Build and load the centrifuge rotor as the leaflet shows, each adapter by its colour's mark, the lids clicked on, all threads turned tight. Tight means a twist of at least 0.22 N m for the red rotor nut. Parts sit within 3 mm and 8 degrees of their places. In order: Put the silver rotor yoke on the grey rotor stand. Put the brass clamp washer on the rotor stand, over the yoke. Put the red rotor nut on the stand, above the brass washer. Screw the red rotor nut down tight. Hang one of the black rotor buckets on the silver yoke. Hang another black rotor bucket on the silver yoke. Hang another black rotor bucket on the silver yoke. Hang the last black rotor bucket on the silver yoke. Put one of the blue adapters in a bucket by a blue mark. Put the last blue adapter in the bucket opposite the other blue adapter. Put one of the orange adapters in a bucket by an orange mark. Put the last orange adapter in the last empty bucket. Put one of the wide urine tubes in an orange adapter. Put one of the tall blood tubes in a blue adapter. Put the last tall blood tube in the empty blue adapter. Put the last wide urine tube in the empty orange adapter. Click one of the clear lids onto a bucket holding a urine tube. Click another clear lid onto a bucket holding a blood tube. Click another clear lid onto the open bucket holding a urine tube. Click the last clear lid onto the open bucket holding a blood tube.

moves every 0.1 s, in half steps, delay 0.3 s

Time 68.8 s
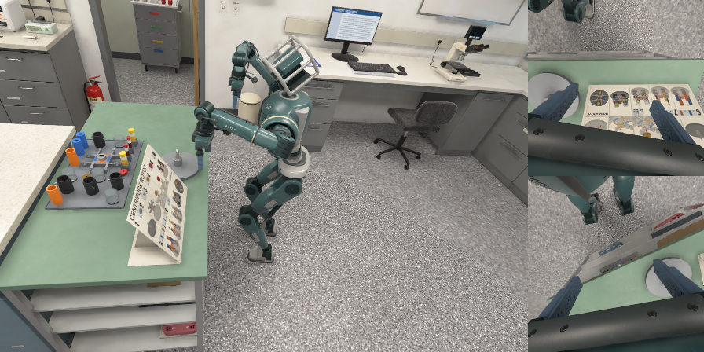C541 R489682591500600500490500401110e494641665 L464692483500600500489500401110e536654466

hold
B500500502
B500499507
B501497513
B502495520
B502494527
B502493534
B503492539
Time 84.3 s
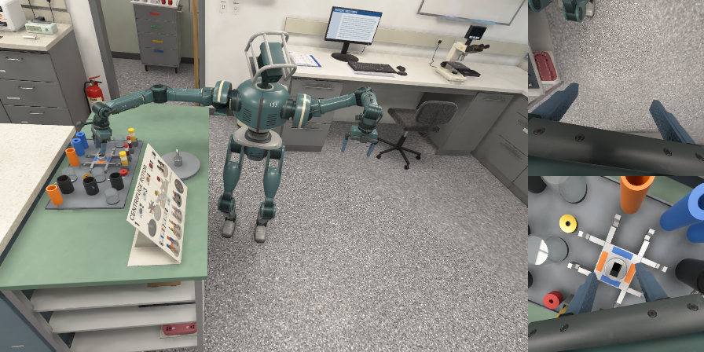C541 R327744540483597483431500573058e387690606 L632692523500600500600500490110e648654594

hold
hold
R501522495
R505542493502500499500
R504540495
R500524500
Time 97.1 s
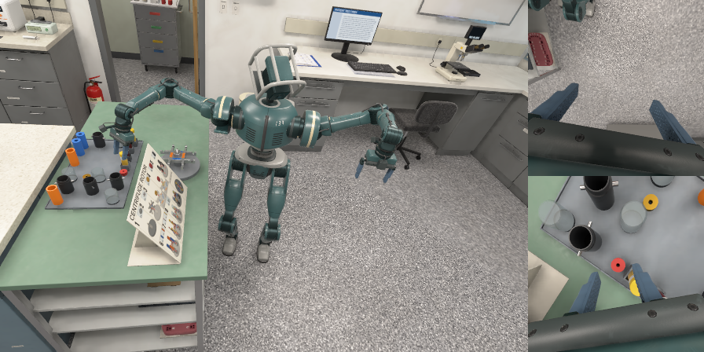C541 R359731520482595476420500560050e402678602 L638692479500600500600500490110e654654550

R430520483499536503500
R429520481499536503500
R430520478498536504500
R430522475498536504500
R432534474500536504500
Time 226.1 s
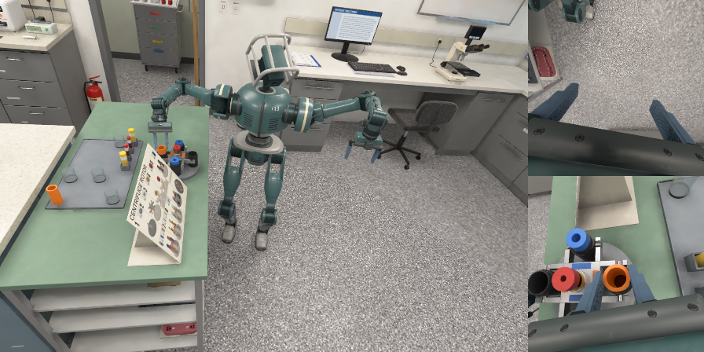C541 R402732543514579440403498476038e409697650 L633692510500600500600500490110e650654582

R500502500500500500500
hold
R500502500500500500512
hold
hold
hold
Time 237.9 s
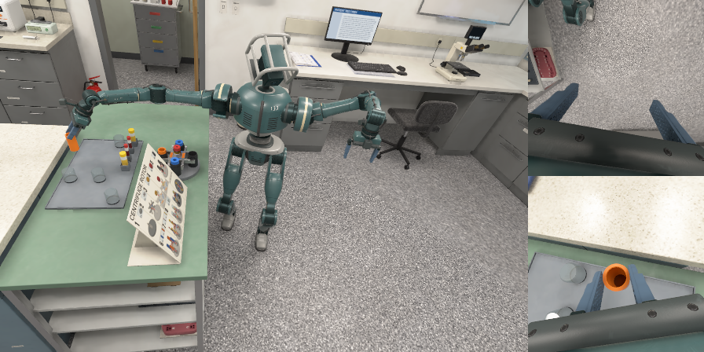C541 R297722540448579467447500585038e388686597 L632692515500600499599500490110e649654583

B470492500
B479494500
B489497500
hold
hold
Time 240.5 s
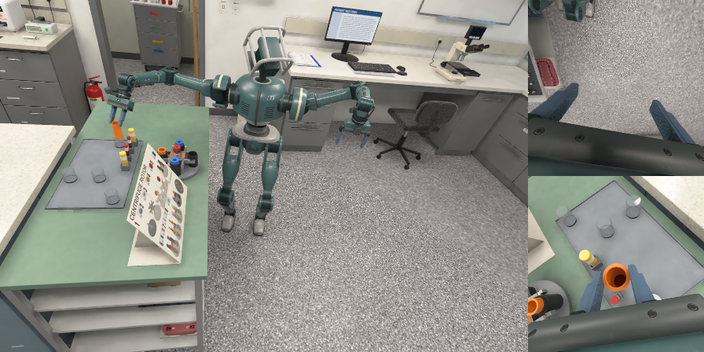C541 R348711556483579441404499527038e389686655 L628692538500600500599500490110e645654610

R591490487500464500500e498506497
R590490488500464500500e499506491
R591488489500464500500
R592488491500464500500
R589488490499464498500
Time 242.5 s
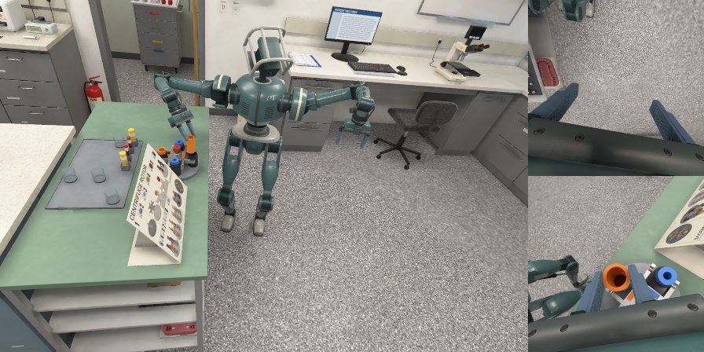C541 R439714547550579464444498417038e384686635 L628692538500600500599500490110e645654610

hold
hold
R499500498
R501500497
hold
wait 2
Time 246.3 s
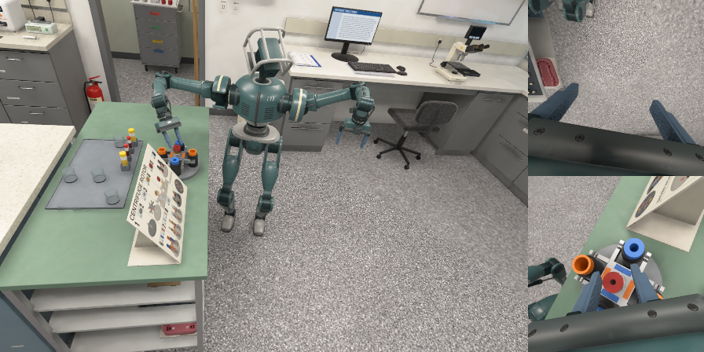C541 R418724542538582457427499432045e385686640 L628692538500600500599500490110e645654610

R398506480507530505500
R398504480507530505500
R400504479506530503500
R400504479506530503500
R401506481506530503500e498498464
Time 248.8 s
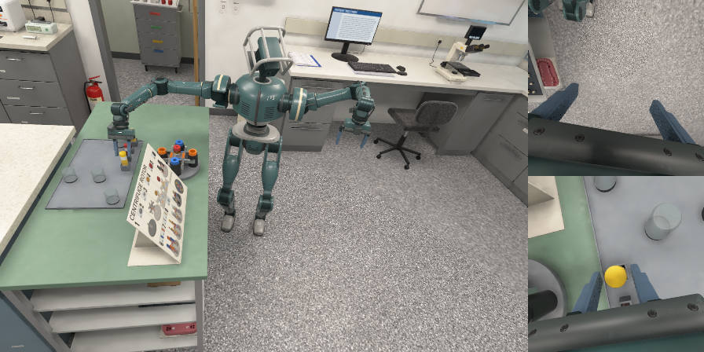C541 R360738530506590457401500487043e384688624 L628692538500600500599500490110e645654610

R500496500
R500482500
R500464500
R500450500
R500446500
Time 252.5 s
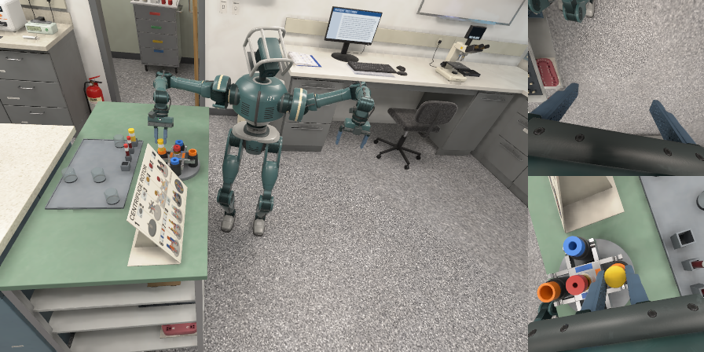C541 R402724544502590456400500497029e385686641 L628692538500600500599500490110e645654610

hold
R500502500
hold
hold
R500502500501500502513
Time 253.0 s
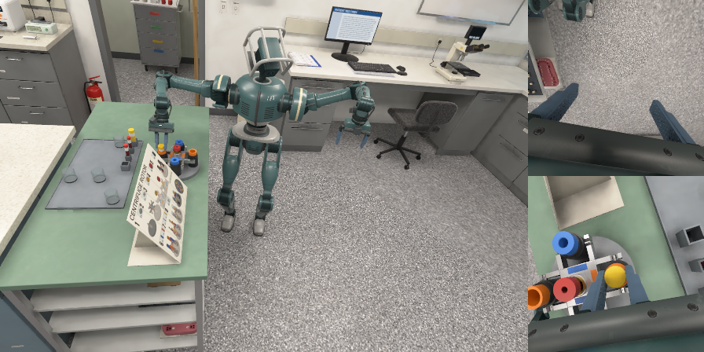C541 R402731544502590456400500497029e385686642 L628692538500600500599500490110e645654610

hold
R500500500500500500500
hold
R498484501
R500460500
R488442500500502500500
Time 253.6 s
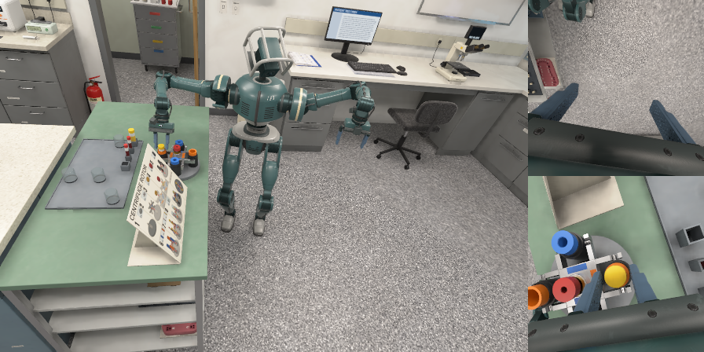C541 R402731544501590456400500497042e385686641 L628692538500600500599500490110e645654610

R466440501500506500500
R437458502500512500492
R410492504500518500500
R397516506500520500500
R396524507500522500500
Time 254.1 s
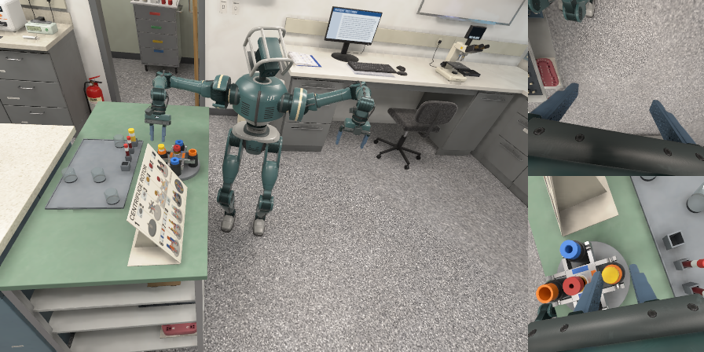C541 R397719544500590456400500500042e385686641 L628692538500600500599500490110e645654610

R397524506500522500500
R399524505501520502500
R412524504501518502500
R439526503498512501500
R464520502498508501500
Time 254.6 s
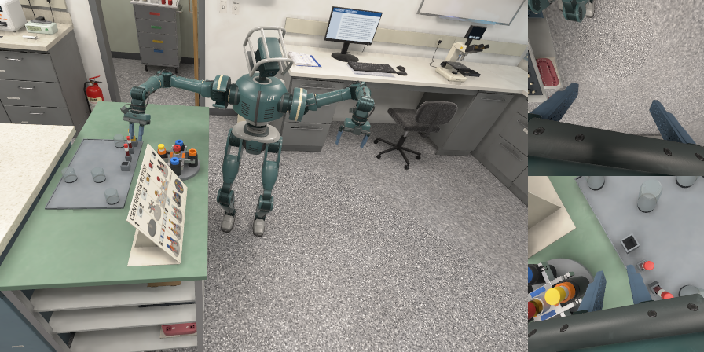C541 R369723545492590457402501519034e385686643 L628692538500600500599500490110e645654610

hold
R498502501
hold
hold
R499518503501500502500
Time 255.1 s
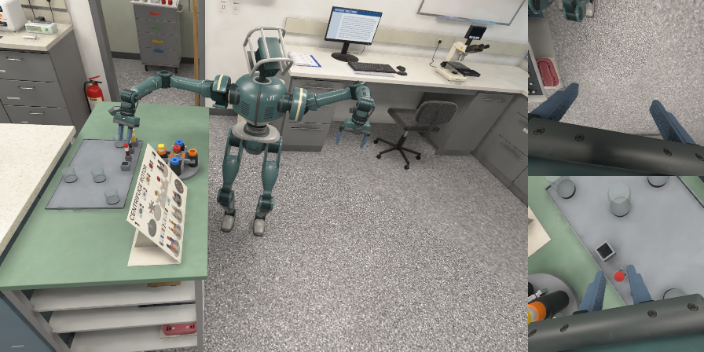C541 R357728546488590458404501528034e385686641 L628692538500600500599500490110e645654610

R500534507e499506505
R500540507
R499534503
R500526500
R500516500
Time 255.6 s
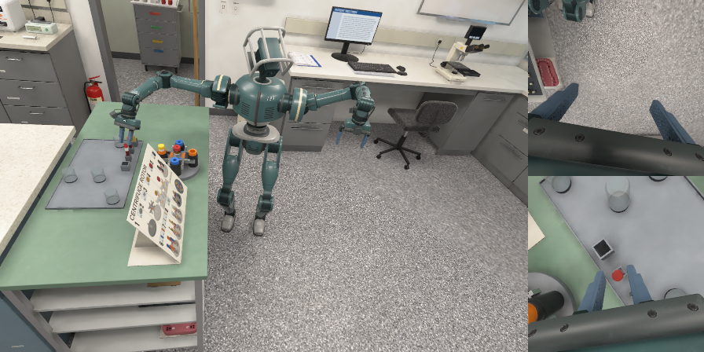C541 R357733547488590458404500528034e385686642 L628692538500600500599500490110e645654610

R500508500
hold
hold
R502500499500500500467
hold
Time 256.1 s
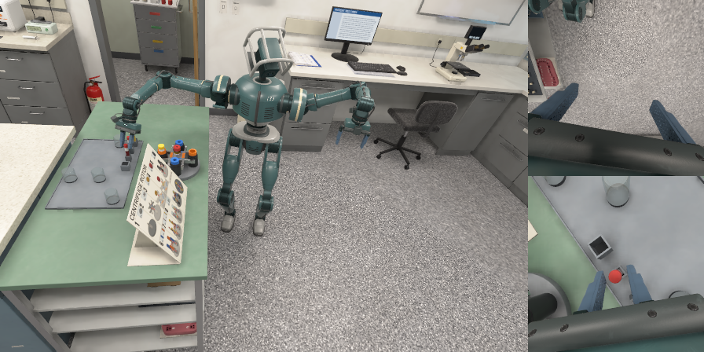C541 R357738547488590458404500528034e385686642 L628692538500600500599500490110e645654610

R500500500
hold
hold
hold
R500490500
R500474500
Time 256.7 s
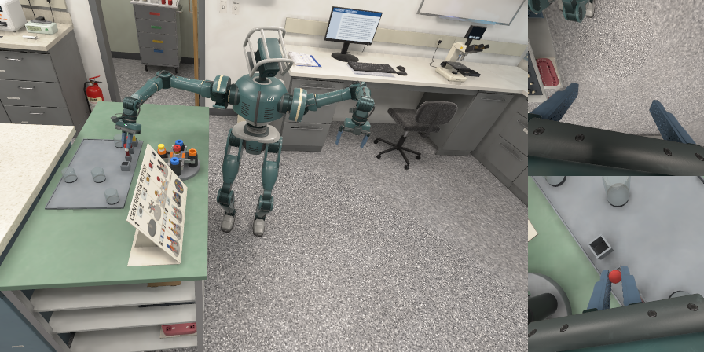C541 R357738547488590458404500528017e385686642 L628692538500600500599500490110e645654610

R500456500
R500446500
R499454498
R499478498
R500496500
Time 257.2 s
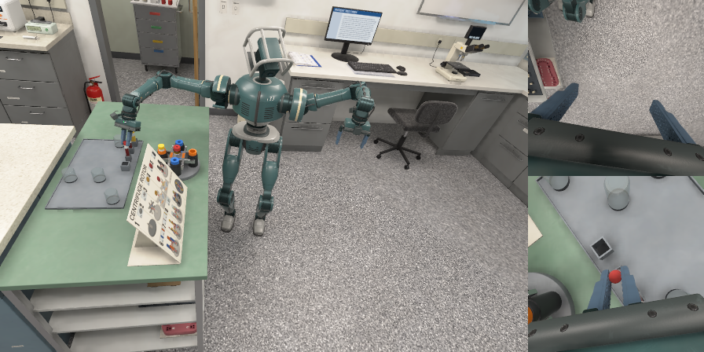C541 R357733547487590458404500528017e385686643 L628692538500600500599500490110e645654610

hold
hold
R529490490
R561480478
R583474473
R591472470
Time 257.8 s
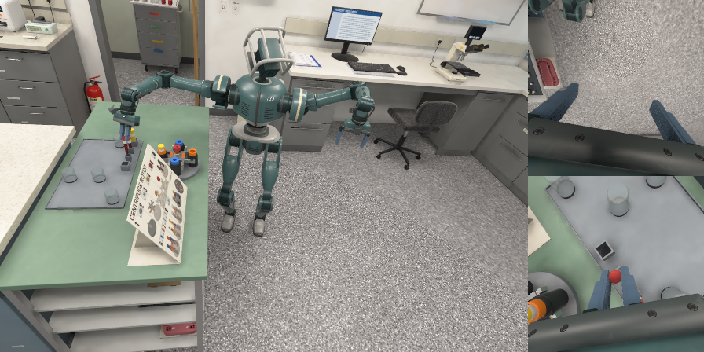C541 R357727547488590458404500528017e385686642 L628692538500600500599500490110e645654610

R597470467
R597468467
R598468469
R596470470e497494446
R597472467e500488440 Le501496502
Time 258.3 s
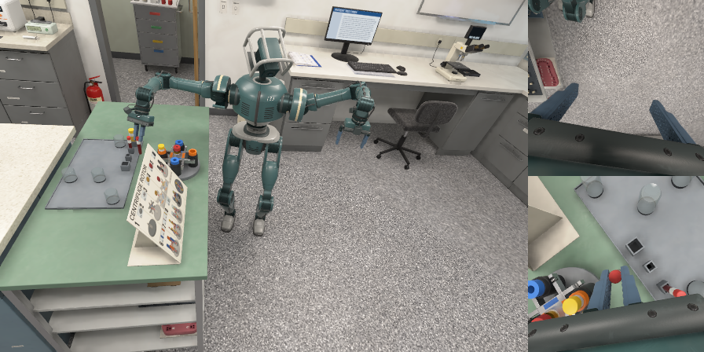C541 R379720540487590458404499528017e384686637 L628692538500600500599500490110e645654610

R597476467
R593478469
R588484472
R568494477
R547504485
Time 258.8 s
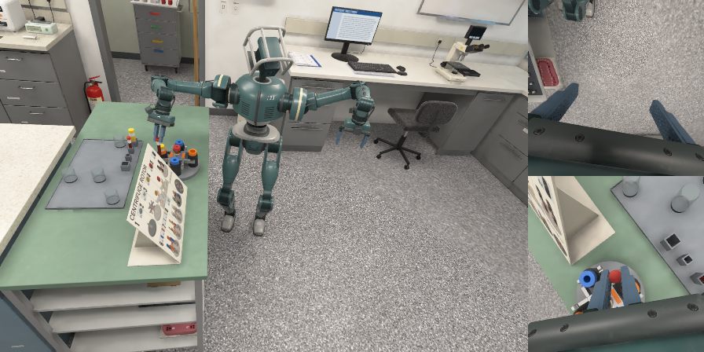C541 R406711532487590458404499528017e384684621 L628692538500600500599500490110e645653610

R524506493
hold
hold
R498500501499500498500
hold
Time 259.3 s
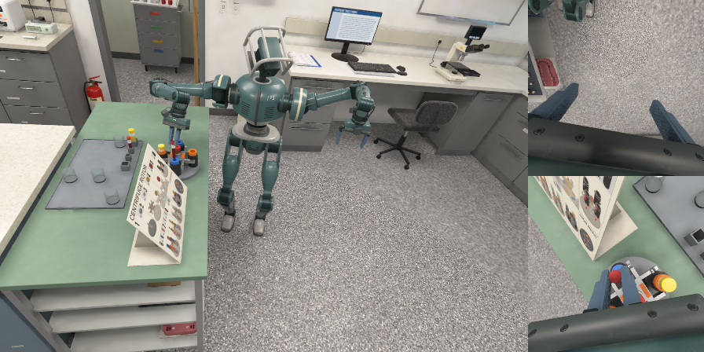C541 R422710527487590458404499528017e386683608 L628692538500600500599500490110e645653610

R500500500
hold
R502502499
R502504499
R501508502
R501514502
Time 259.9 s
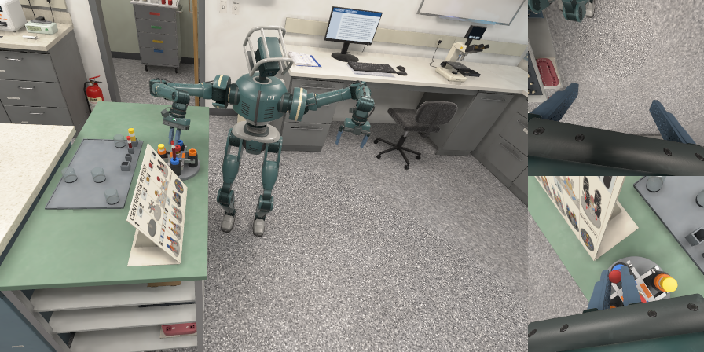C541 R422710527488590458404500528017e386683608 L628692538500600500599500490110e645653610

R500520500
R500526500
R500536500
R500542500
R500544500
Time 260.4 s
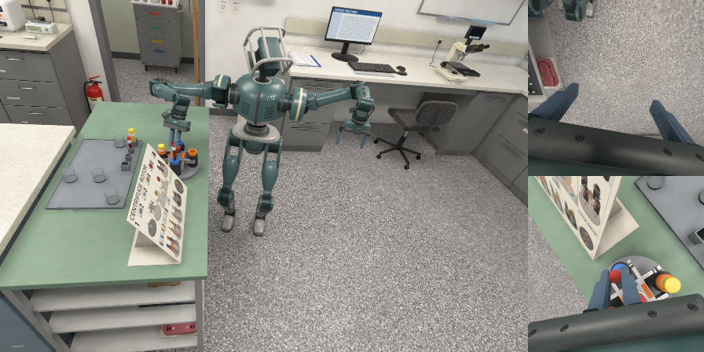C541 R422713527488590458404500528017e386684609 L628692538500600500599500490110e645653610

R500544500
R500542500
R500540500
R498530501
R500518500
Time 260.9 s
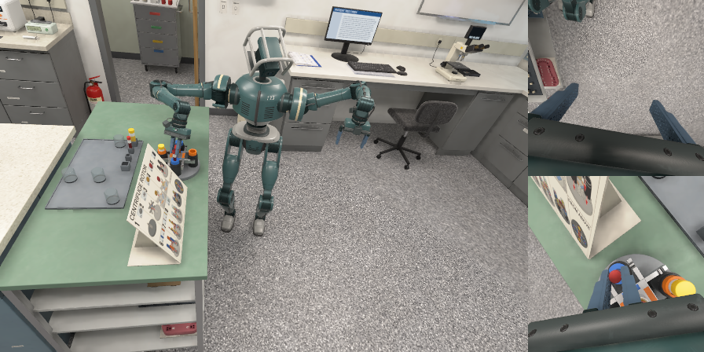C541 R422725527488590458404500528017e385687611 L628692538500600500599500490110e645653610

R500508500
hold
hold
R500504500503500501513
hold
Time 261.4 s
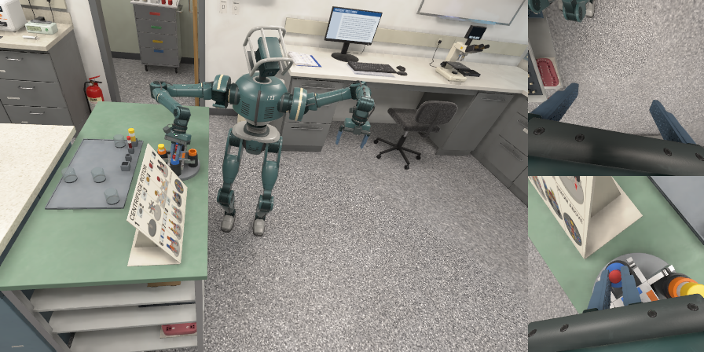C541 R422731527488590457404500528017e385688611 L628692538500600500599500490110e645653610

hold
hold
R500496500
R500474500
R497450502
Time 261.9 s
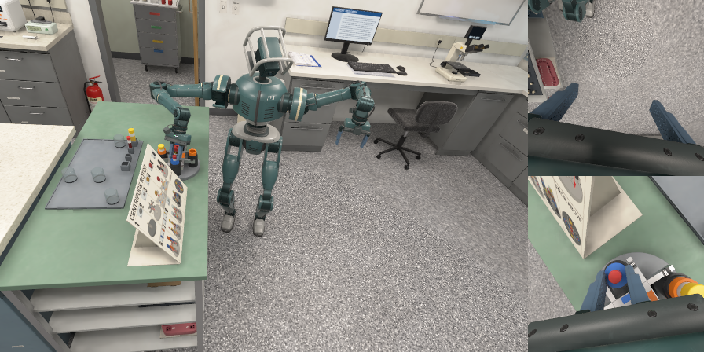C541 R422732527488590458404500528030e385688611 L628692538500600500599500490110e645653610

R476446514500496500500
R451458528502492499504
R428476539503490498500
R416496546503490498500
R411506549503490498500
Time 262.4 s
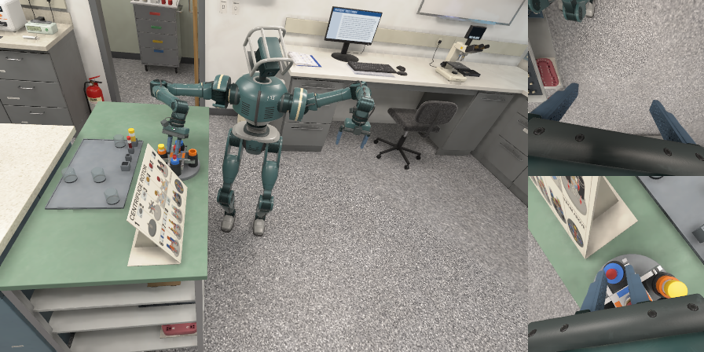C541 R418722529488590458403500526030e385687613 L628692538500600500599500490110e645653610

R411508549504488500500
R411508549504488500500
R412510548504488500500e506502559
R411512549504488500500e507504552
R411510549503488501500e506504543
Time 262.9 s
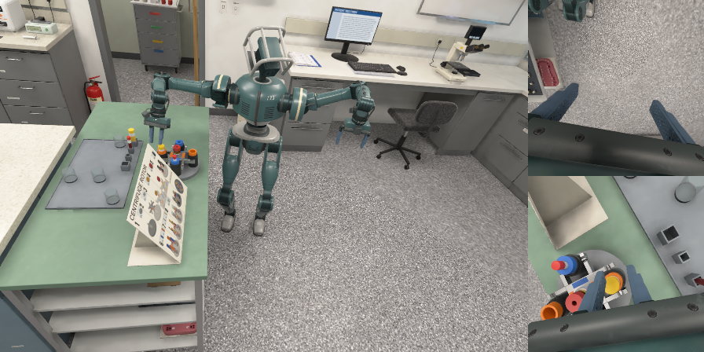C541 R395721541494592461401500515034e384686634 L628692538500600500599500490110e645653610

R411510549503488501500e507504533
R411512549504488500500
R414510547504490500500
R419510544505490501500
R439516535504492502500
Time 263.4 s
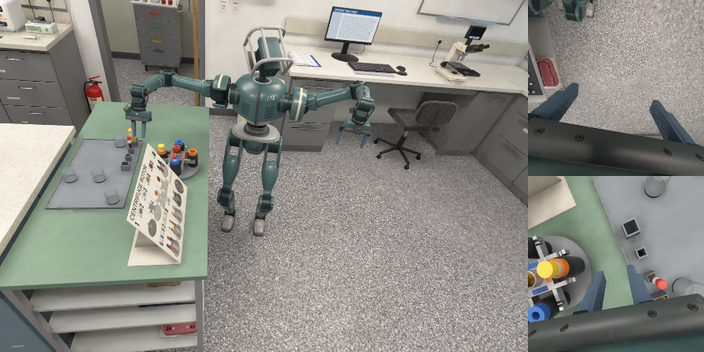C541 R370724555499593463400500504034e386686647 L628692538500600500599500490110e645653610

R460518523501494502500
R479512512
hold
hold
hold
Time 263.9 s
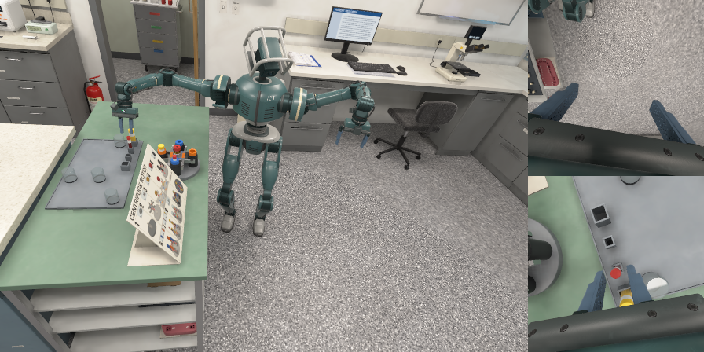C541 R353728564501594466400500496034e387686649 L628692538500600500599500490110e645654610

hold
R506518499502500499500
R512534500
R509540499
R503536501
R500526500
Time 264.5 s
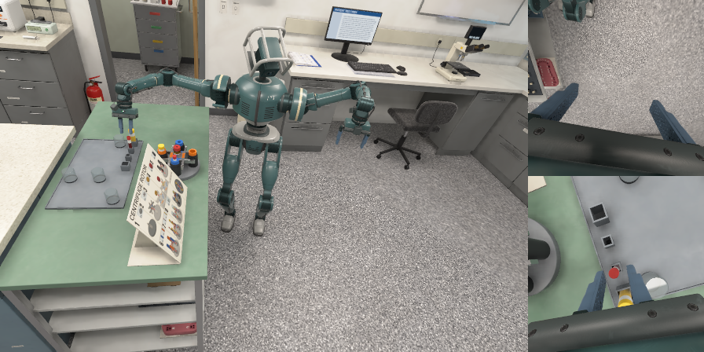C541 R354730564501594466400500496034e387686650 L628692538500600500599500490110e645654610

R500516500
R500508500
hold
hold
R500500500500500500467
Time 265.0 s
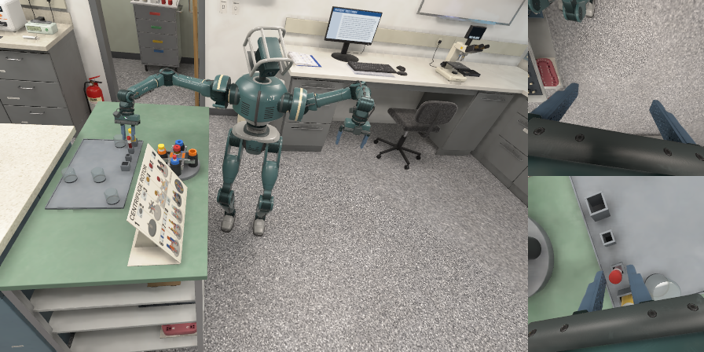C541 R355738564502594466400500496034e387686650 L628692538500600500599500490110e645654610

hold
hold
hold
hold
hold
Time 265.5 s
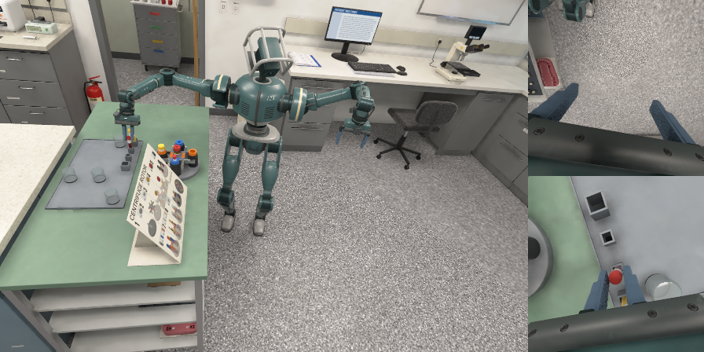C541 R355738564502594466400500496019e387686650 L628692538500600500599500490110e645654610

R500490500
R500472500
R500456500e498506501
R500446500e498508497
R502456499
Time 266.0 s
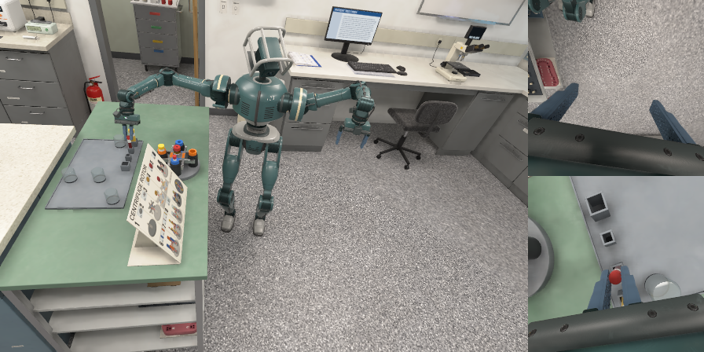C541 R355737564502594466400500496017e387686650 L628692538500600500599500490110e645654610

R500480500
hold
R500500500
hold
R518494499500494500500
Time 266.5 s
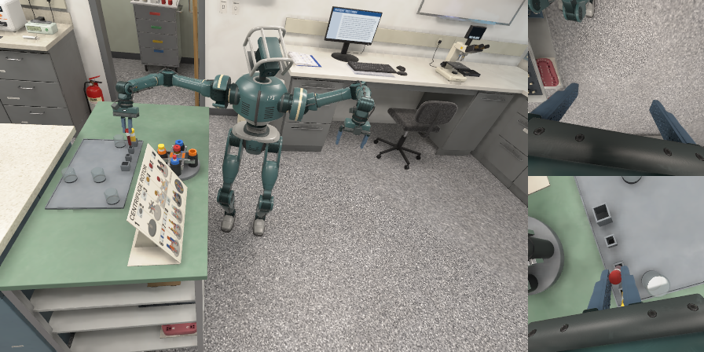C541 R355727564501594466400500496017e387687650 L628692538500600500599500490110e645653610

R545486497500484500500
R571478498500474500500
R588474500499468498500
R597472500499464498500
R598470499499462498500
R597470500502464499500e496504498
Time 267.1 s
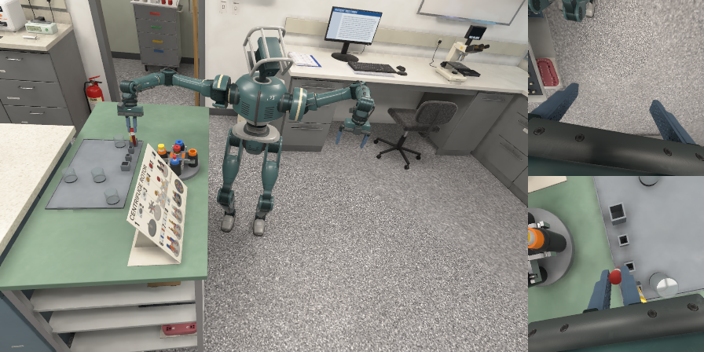C541 R364724564505594467401500485017e387686651 L628692538500600500599500490110e645653610

R598470499502464499500e496508489
R597470497499464498500
R598470499499462498500
R597472500499464498500
R592476500501466497500
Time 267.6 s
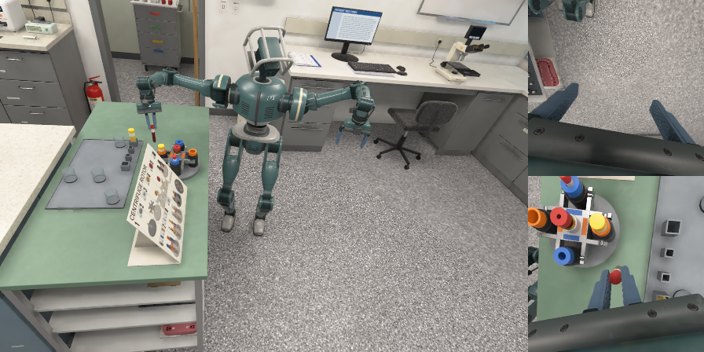C541 R390716564515594470412500453017e388687652 L628692538500600500599500490110e645654610

R576486500501470497500
R557498499500478500500
R535504501500488500500
hold
hold
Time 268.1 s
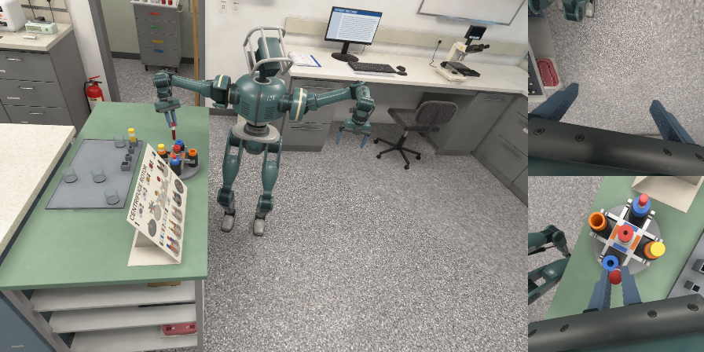C541 R415710564525594477431500427017e386686645 L628692538500600500599500490110e645654610

hold
R498504501
R499506503
R499508503
R500514500
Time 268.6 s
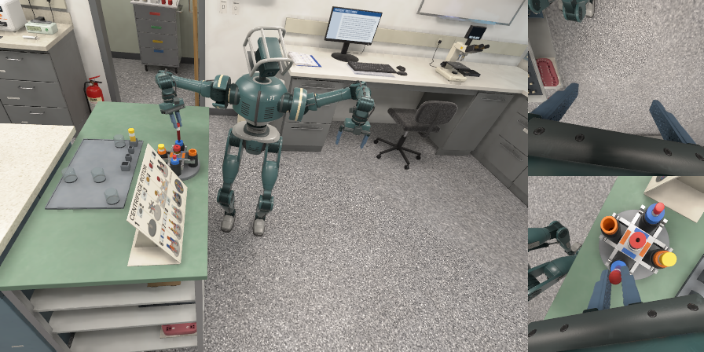C541 R420710564526594478436500424017e385686644 L628692538500600500599500490110e645654610

R500522500
R500528500
R500534500
R500542500
R500544500e502504511
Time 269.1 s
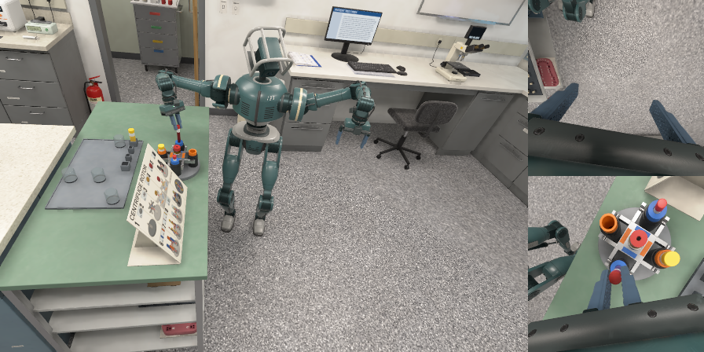C541 R419714565526594478435500424017e386686646 L628692538500600500599500490110e645654610

R501544502e502504511
R498544501e502502511
R498540501e501500509
R500530500
R500518500
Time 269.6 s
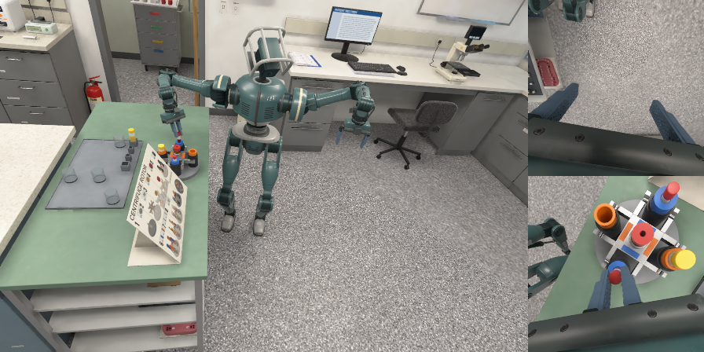C541 R420725565526594478435500424017e387687649 L628692538500600500599500490110e645654610

R500510500
hold
hold
R500506500500500500513
hold
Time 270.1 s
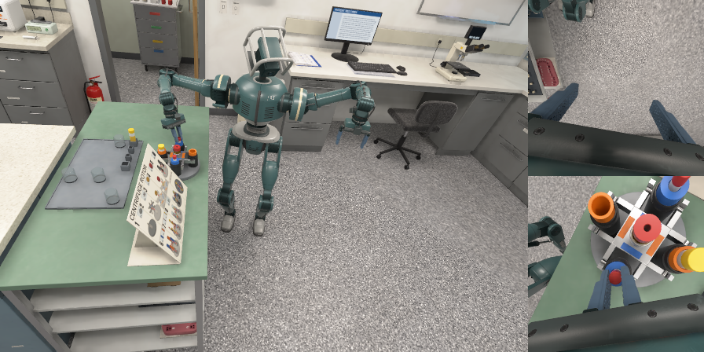C541 R420732565526594478435500424017e387686650 L628692538500600500599500490110e645653610

hold
hold
R500496500
R498474501
R491452501500502500500
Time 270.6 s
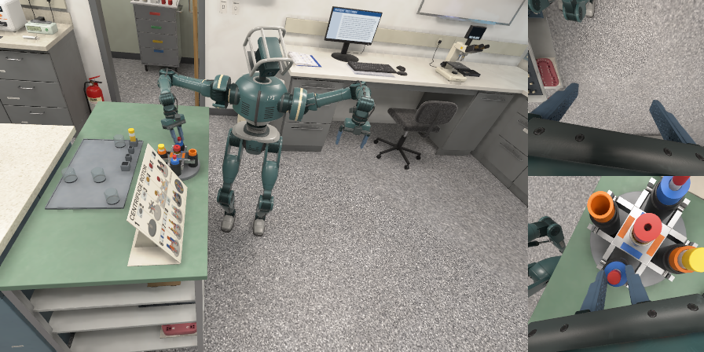C541 R419732565526594478435500424030e387686650 L628692538500600500599500490110e645654610

R461458509500514500500
R428478516500526500500
R410494520500532500500e513504543
R405502523500534500516e513504539
R405504523500534500500e515504533
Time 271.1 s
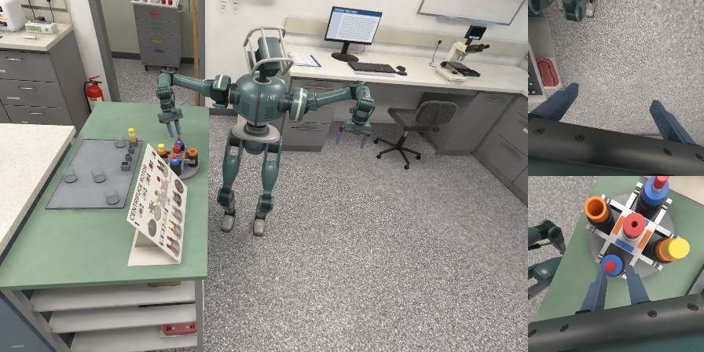C541 R413724566524594476430500429030e387686651 L628692538500600500599500490110e645653610

R403504524500536500500e512500525
R402504522501536502500e508500518
R402506522501534502500e505498513
R405506523500534500500e502498508
R403504524501536502500e502498503
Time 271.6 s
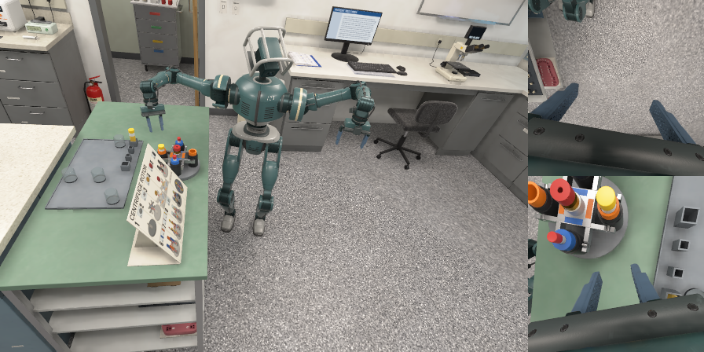C541 R387725572516594469411500455046e391687661 L628692538500600500599500490110e645654610

R407504523501534502500e499500498
R413504520501530502500
R431510517501524502500
R456516512500516500500
R478512506500508500500
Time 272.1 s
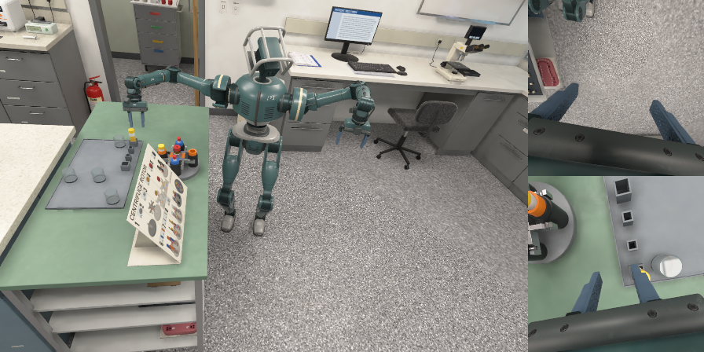C541 R361726578505594466401501486046e392687663 L628692538500600500599500490110e645654610

hold
hold
hold
hold
hold
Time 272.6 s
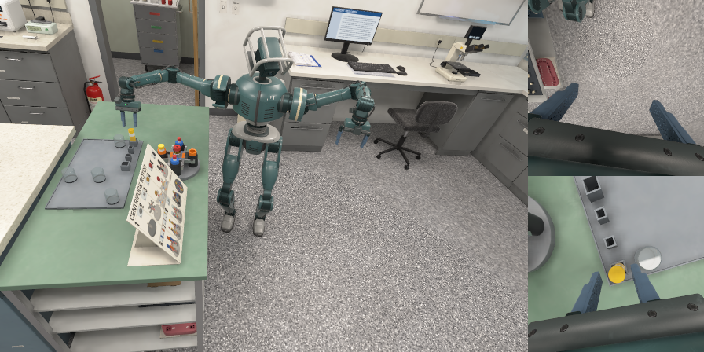C541 R352728580502594466400501496046e392686662 L628692538500600500599500490110e645654610

R501518502498502501500
R501534506
R500538504501500502500
R501534502
R502526499
R500516500
